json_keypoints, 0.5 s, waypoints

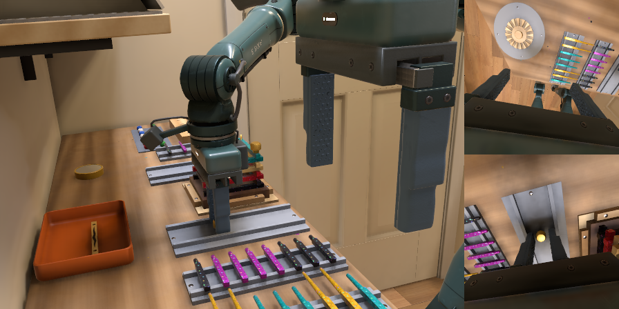R 559 -124 17, 0 0 -100, 0 -100 0, 26. L 532 207 201, 0 0 -100, 0 -100 0, 110. Base. Camera 695 470 322, -25 -91 -32, -96 28 -6
{"right": {"points": [559.6, -123.3, 137.5, 559.1, -100.5, 17.5, 559.1, -146.6, 17.5]}, "left": {"points": [532.3, 206.8, 321.4, 532.5, 141.8, 201.4, 532.4, 271.8, 201.5]}, "base": [0.0, 0.0, 0.000]}

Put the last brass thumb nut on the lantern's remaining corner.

{"right": {"points": [558.9, -122.8, 148.5, 559.2, -108.6, 28.5, 559.2, -138.3, 28.6]}}
